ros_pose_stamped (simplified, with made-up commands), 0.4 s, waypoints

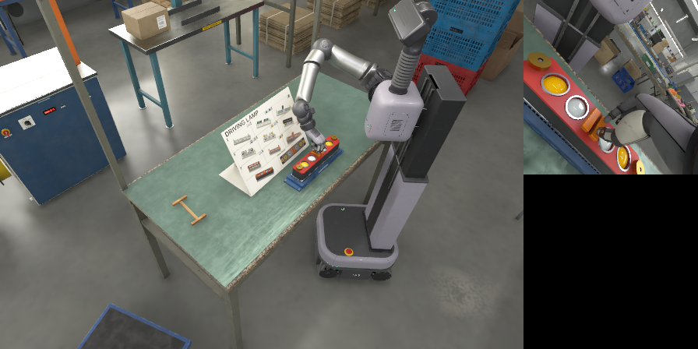R 323 48 905, -1 0 -100, -77 63 0, 3, tips 12 28 104, 13 50 105, 5 37 62, -8 33 55. Base. Camera 519 1135 1915, 2 -68 -74, -100 -5 1
pose: {position: {x: 0.3231, y: 0.0476, z: 0.9053}, orientation: {x: 0.428, y: -0.904, z: -0.001, w: 0.003}}
gripper: {position: 0.0032}
thumb: {thumb_x: 0.0125, thumb_y: 0.0277, thumb_z: 0.1044}
index: {index_x: 0.0131, index_y: 0.0505, index_z: 0.1053}
middle: {middle_x: 0.0054, middle_y: 0.0366, middle_z: 0.0623}
ring: {ring_x: -0.0081, ring_y: 0.0332, ring_z: 0.0552}
base: {forward: 0.0000, left: 0.0000, turn_left: 0.000}

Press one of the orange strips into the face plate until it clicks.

pose: {position: {x: 0.3231, y: 0.0476, z: 0.8933}, orientation: {x: 0.430, y: -0.903, z: -0.005, w: 0.003}}
gripper: {position: 0.0049}
thumb: {thumb_x: 0.0124, thumb_y: 0.0256, thumb_z: 0.1046}
index: {index_x: 0.0128, index_y: 0.0517, index_z: 0.1052}
middle: {middle_x: 0.0053, middle_y: 0.0362, middle_z: 0.0623}
ring: {ring_x: -0.0082, ring_y: 0.0330, ring_z: 0.0554}
base: {forward: 0.0001, left: -0.0001, turn_left: 0.000}
